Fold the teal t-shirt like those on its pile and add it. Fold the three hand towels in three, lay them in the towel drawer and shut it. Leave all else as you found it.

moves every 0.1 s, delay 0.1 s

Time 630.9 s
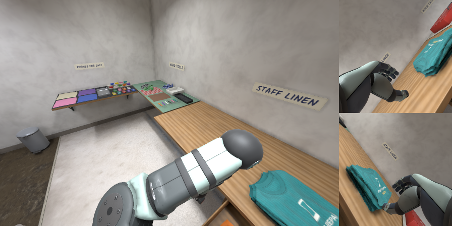C532 R612636242538582544553443562044t512511605i517567605m503567605r489568602e583554231 L559636326554582519422557474043t512489605i518433605m503433605r489432602e541554296 E558532

B500570500
B500570500
B500570499
B500569499
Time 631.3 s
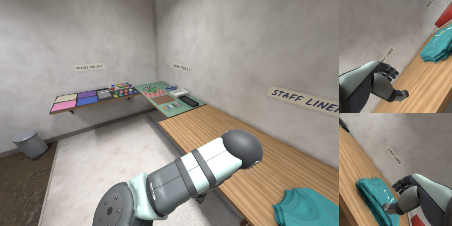C532 R613636241538582543553443562044t512511605i517567605m503567605r489568602e581554234 L559636326554582519422557474043t512489605i518433605m503433605r489432602e539554299 E558532

B500568500
B500565500
B501564499
B501561499
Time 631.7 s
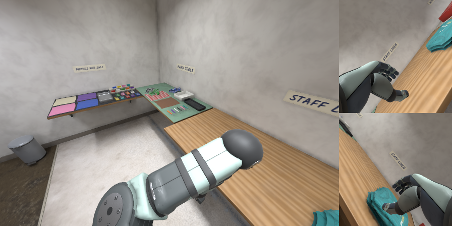C532 R613636241538582543553443562044t512511605i517567605m503567605r489568602e584554231 L559636326554582519422557474043t512489605i518433605m503433605r489432602e542554296 E558532

B500558500
B500553500
B500549500
B500545500
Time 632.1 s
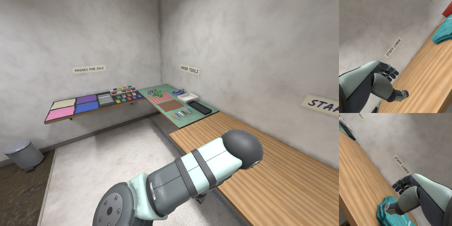C532 R613636241538582543553443562044t512511605i517567605m503567605r489568602e584554230 L559636326554582519422557474043t512489605i518433605m503433605r489432602e542554295 E558532

B500541500
B500535499
B500530499
B500525500
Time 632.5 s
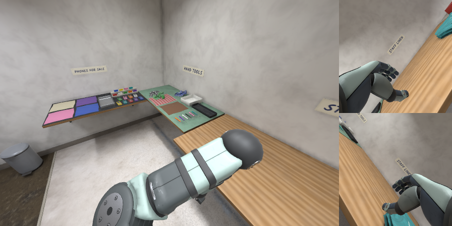C532 R613636241538582543553443562044t512511605i517567605m503567605r489568602e584554230 L559636326554582519422557473043t512489605i518433605m503433605r489432602e542554296 E558532

B500519500
B500513500
B500508500
hold
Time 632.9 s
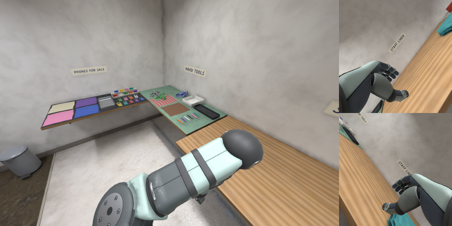C532 R613636241538582543553443562044t512511605i517567605m503567605r489568602e584554230 L559636326554582519422557474043t512489605i518433605m503433605r489432602e542554296 E558532

B502503501
B504506502
B506510502
B508514503
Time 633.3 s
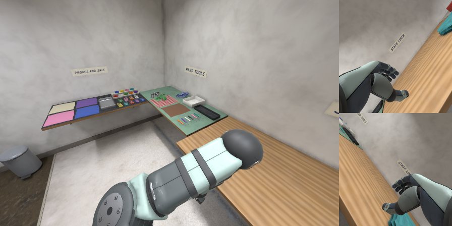C532 R613636242538582544554442562044t512511605i517567605m503567605r489568602e583554233 L559636326554582519422557474043t512489605i518433605m503433605r489432602e541554298 E558532

B510518504
B512521505
B514524506
B516528507
